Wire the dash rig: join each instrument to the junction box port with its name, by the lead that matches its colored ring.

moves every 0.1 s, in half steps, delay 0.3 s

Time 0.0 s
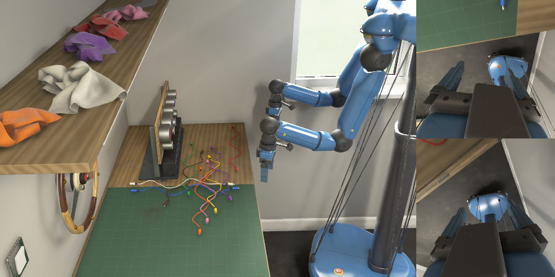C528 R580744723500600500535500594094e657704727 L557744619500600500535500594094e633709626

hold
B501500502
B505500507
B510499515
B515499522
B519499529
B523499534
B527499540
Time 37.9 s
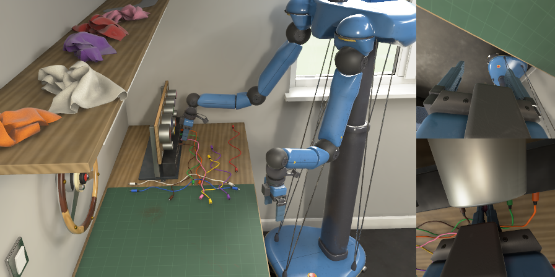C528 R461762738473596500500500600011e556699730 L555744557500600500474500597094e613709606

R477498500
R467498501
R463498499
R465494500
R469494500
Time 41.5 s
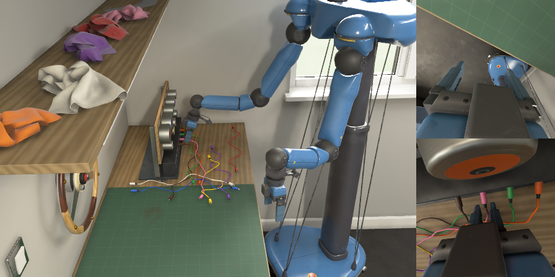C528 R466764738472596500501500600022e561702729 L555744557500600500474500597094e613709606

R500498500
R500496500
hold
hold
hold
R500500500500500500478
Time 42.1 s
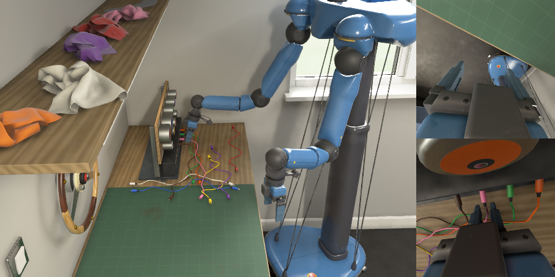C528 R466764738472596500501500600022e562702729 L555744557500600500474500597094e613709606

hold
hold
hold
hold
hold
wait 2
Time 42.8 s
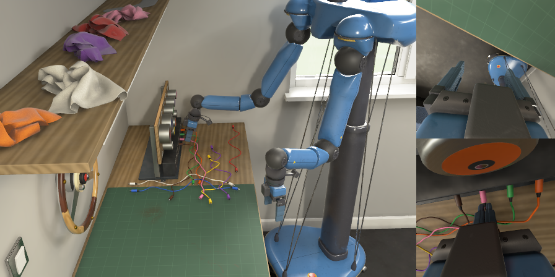C528 R466764738472596500501500600005e562702729 L555744557500600500474500597094e613709606

R497496501
R493496500
R487496502
R478496501
R469496500
R462496501500500504500
R457496502
R452496502
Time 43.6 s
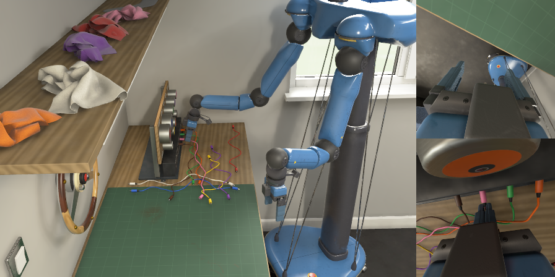C528 R466764738474597500501500600005e560701730 L555744557500600500474500597094e613709606

hold
hold
hold
R458496500
R462496501
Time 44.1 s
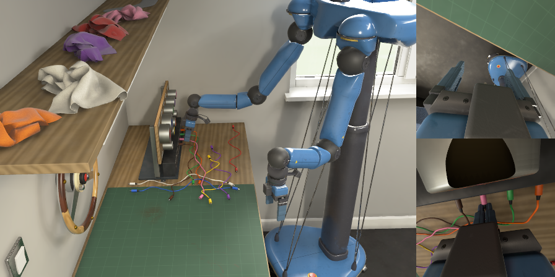C528 R465764738477597500501500600006e556699730 L556744557499600500474500597094e613709606

R481496500
R500496500
R505498499
hold
hold
hold
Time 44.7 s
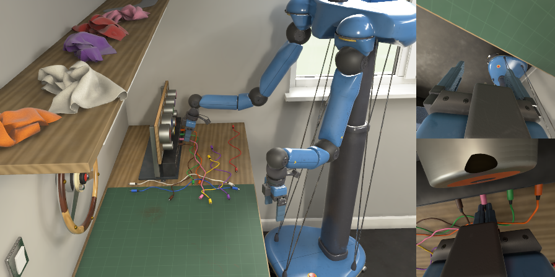C528 R465764738474597500501500600006e559701730 L555744557500600500474500597094e613709606

hold
hold
R504498500500500500521
hold
hold
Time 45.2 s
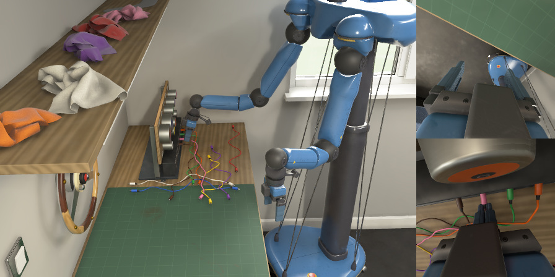C528 R465764738472596500501500600006e560701729 L555744557500600500474500597094e613709606

hold
hold
hold
R501498498
R511486497
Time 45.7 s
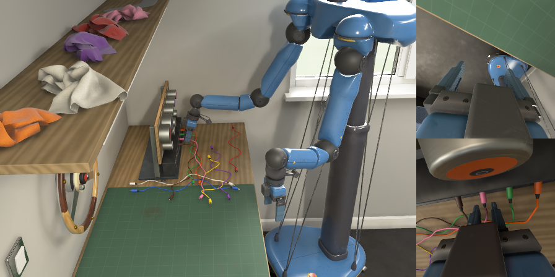C528 R465764738472596500501500600027e561702730 L555744557500600500474500597094e613709606

R525474497500502500500
R540468491500516500500
R552468480500532500500
R554476465500548500500
R549486453500560500500
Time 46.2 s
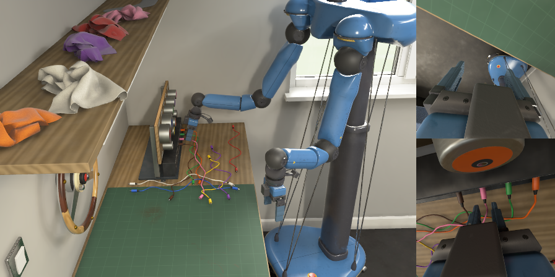C528 R468761737472596500501500600027e564703729 L554744557500600500474500597094e613709606

R546494443500564500500
R540500438498564499500
R535502437498564499500
R534506436500564500500
R534514439500562500500
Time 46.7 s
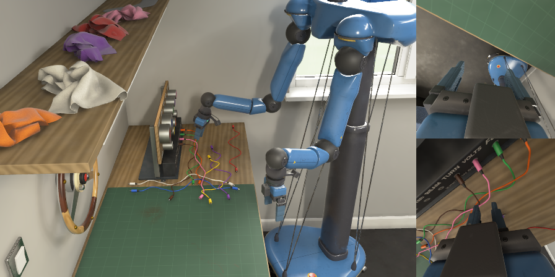C528 R482755727475596513547500588027e576708724 L555744557500600500474500597094e613709606

R531520444498560499500
R526524457498550499500
R519526472500538500500
R513522482500524500500
R509516489498512499500
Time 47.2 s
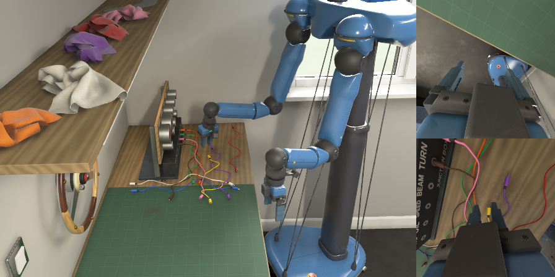C528 R491758710487596525588500547027e576707718 L555744557500600500474500597094e613709606

R505508496
hold
hold
R503516495496500500500
R505534491489502498500
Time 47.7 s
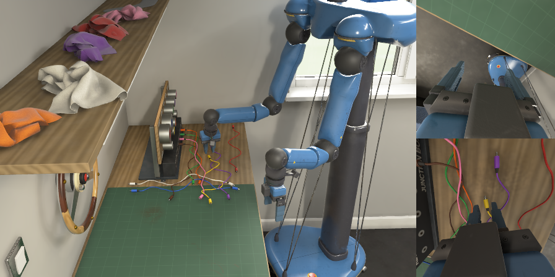C528 R495763705493596527596500527027e575707716 L555744557500600500474500597094e613709606

R503540495492502498500
R502536497
R501524498
R501512498
hold
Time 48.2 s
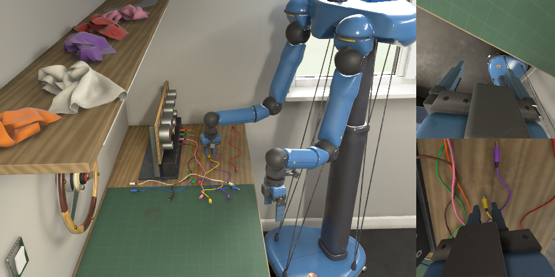C528 R496769704494597522596500527027e575707716 L555744557500600500474500597094e613709606

R500500500
hold
hold
R499498506504500500500
R498498511510500503500
R498498508508500502500
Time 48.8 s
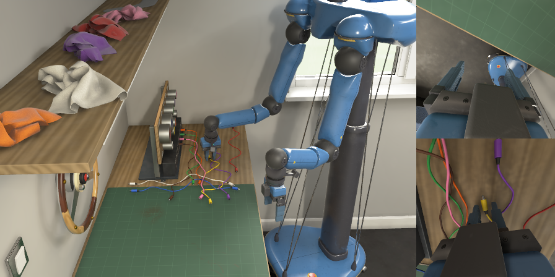C528 R496773703494597522596500527027e574707716 L555744557500600500474500597094e613709606

hold
hold
hold
R500500500500500500473
hold
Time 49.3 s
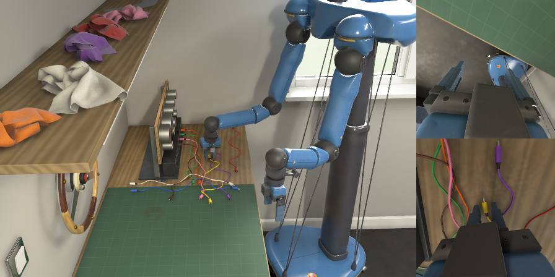C528 R495773705493596526596500527027e574707716 L555744557500600500474500597094e613709606

hold
hold
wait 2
R502488501
R502470501
R498456496500488500500
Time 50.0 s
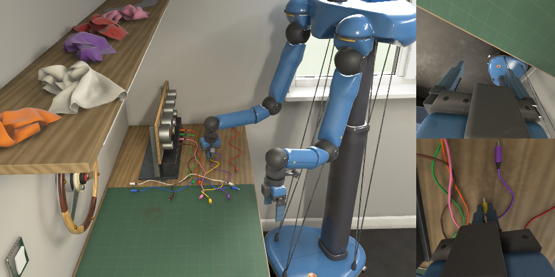C528 R495773705493596526596500527011e574707716 L555744557500600500474500597094e613709606

R492448490500468500500
R483448478500450500500
R471456464500438500500
R459470452500434500500
R455484447500434500500
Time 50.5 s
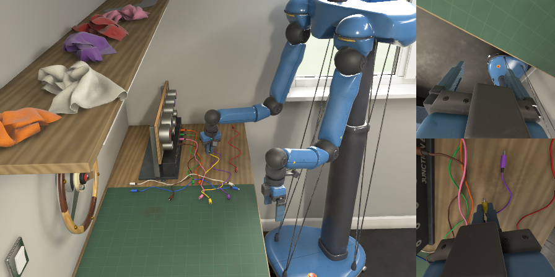C528 R494763703488596525591500542011e576707716 L555744557500600500474500597094e613709606

R450494447500434500500
R449500448500432500500
R447506456499434502500
R446516470499436502500
R445522483500446500500
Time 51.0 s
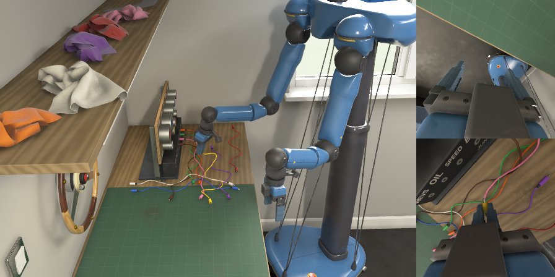C528 R482757690476596513548500588011e571705713 L555744557500600500474500597094e613709606

R445522495500464500500
R455516501500482500500
R469508500
R484502500
hold
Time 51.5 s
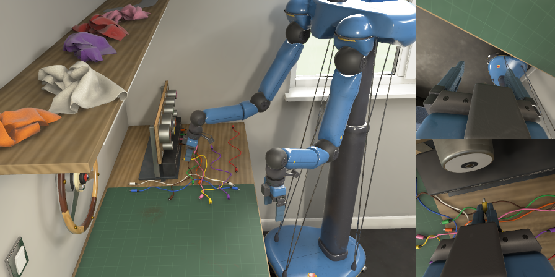C528 R467762684473596501502500600011e559699710 L555744557500600500474500597094e613709606

hold
R502498501
hold
hold
R495500501
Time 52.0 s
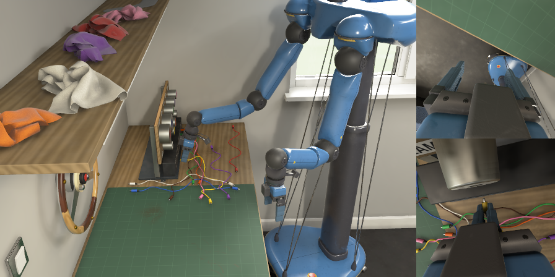C528 R464763684473596501501500600011e555696709 L555744557500600500474500597094e613709606

R488500500
R486498501
R486498501
R484500500
R479498499499500502500
R474500501
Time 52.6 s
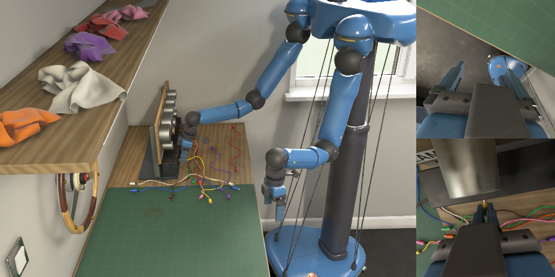C528 R461763684473596501501499600011e552695709 L555744557500600500474500597094e613709606

R469500500
R474500501
hold
hold
hold
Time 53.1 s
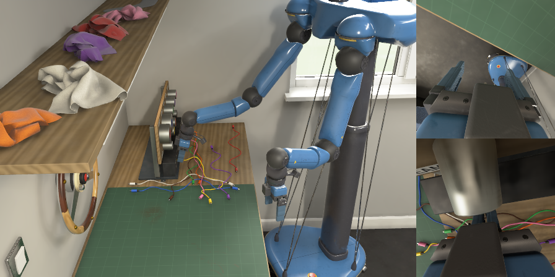C528 R459763684475597500501500600011e548691708 L555744557500600500474500597094e613709606

R490498501
R503498499
R507498500
hold
hold
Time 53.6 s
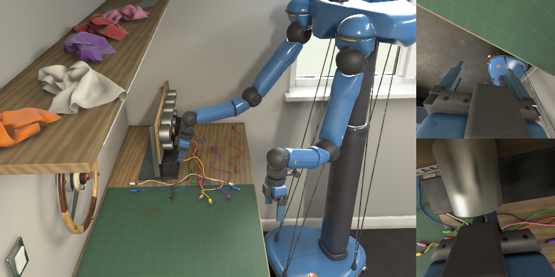C528 R459763684475597500501500600011e548692708 L555744557500600500474500597094e613709606

hold
R503498499 B500500500
hold
hold
hold
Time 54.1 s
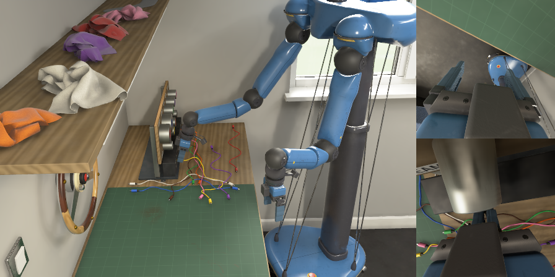C528 R459763684472596500501500600011e550694708 L554744557500600500474500597094e613709606

hold
hold
hold
hold
R502498501500500500516
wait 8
R510492499
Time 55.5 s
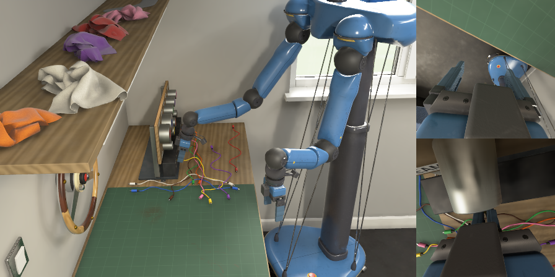C528 R459763684472596500501500600018e550694708 L554744557500600500474500597094e612709606

R524478498
R537468492500488500500
R545464483500470500500
R550472474500452500500
R553484466500440500500
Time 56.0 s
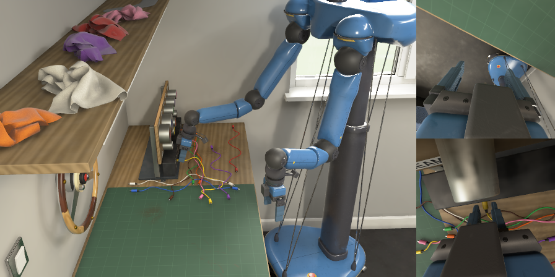C528 R461761684472596500501500600027e553696709 L554744557500600500474500597094e612709606

R550492463501436498500
R550498463501434498500
R552500464500434500500
R554502465500434500500
R554500465500434500500
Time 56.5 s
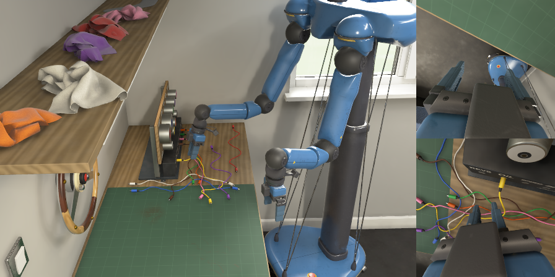C528 R474754677474596490462500592027e564702711 L554744557500600500474500597094e612709606

R553502462498434499500
R552502464498434499500
R554504465500434500500
R552504464500436500500
R552504464500436500500
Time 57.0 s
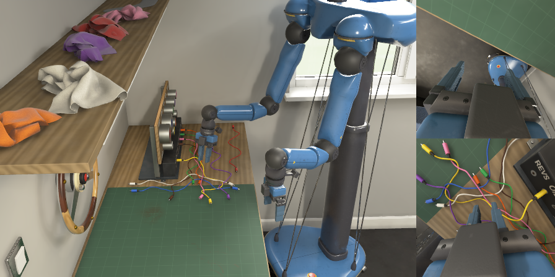C528 R490754666487596475411500546027e571705712 L554744557500600500474500597094e612709606

R553506462500434500500
R553508462501434498500
R549512464501436498500
R547516465500438500500
R541520471500446500500
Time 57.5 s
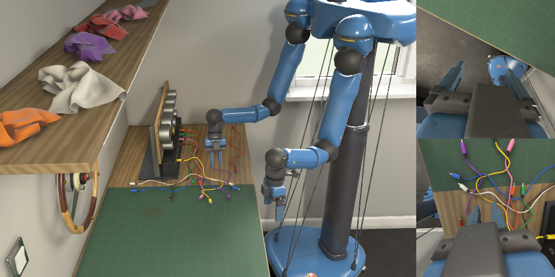C528 R505756656504596473401500484027e573705710 L554744557500600500474500597094e612709606

R532522477498456499500
R522520483498470499500
R514516488500482500500
R509510493
hold
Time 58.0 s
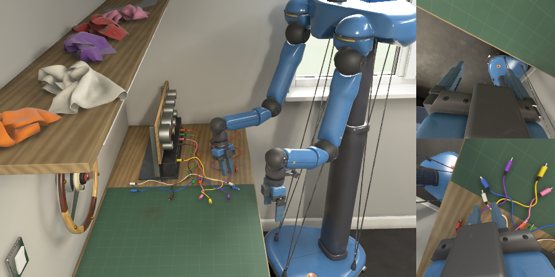C528 R517761647518596479424500435027e572704705 L554744557500600500474500597094e612709606

R502500501
hold
hold
R500514500500498500490
R498530499
R498536499
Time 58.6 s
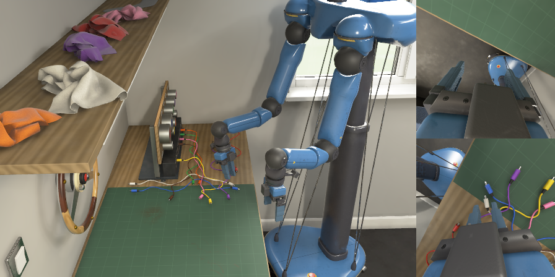C528 R519763645520596481430500429027e572704704 L554744557500600500474500597094e612709606

R500534500
R500524500
R500510500
R500502500
hold
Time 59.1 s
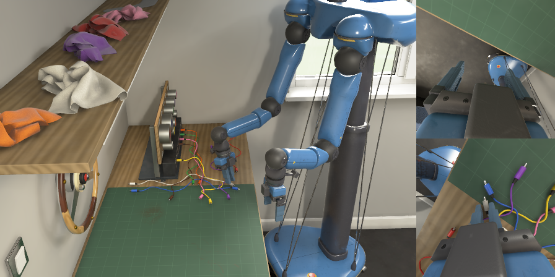C528 R519771645520596481430501428017e571703703 L554744557500600500474500597094e612709606

hold
R500500500500500500483
hold
hold
hold
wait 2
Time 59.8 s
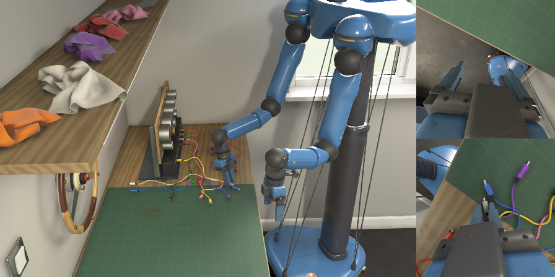C528 R519772645520596481430500428014e571703703 L554744557500600500474500597094e612709606

hold
hold
hold
R500478500500502500500
R504456500499506502500
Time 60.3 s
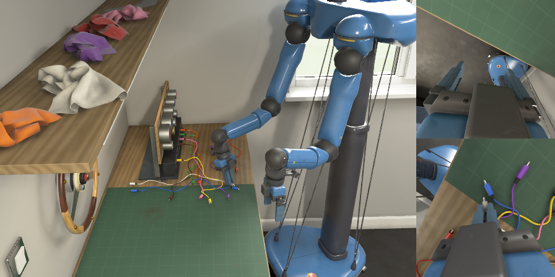C528 R519772645520596481430500428010e571703703 L554744557500600500474500597094e612709606

R520438498500516500500
R541426494501528498500
R566420488500538500500
R585420483500546500500
R597426482499548497500
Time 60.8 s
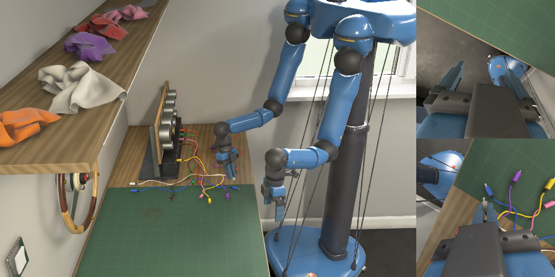C528 R522762644517596479424500435010e574705705 L554744557500600500474500597094e612709606

R601434484499548497500
R598436496499550497500
R583438513499550497500
R524464549501550498500
R458494582501552498500
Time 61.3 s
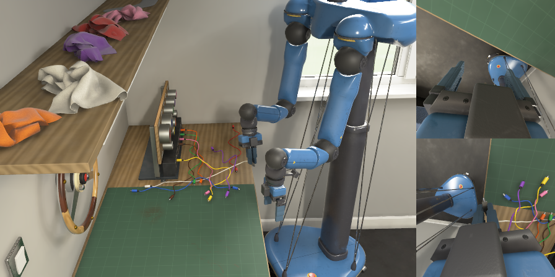C528 R546741640506596473403499474010e590710713 L554744557500600500474500597094e612709606

R420514590500552500500
R407524584500552500500
R402530581502552501500
R403530579502554501500
R403530579502554501500
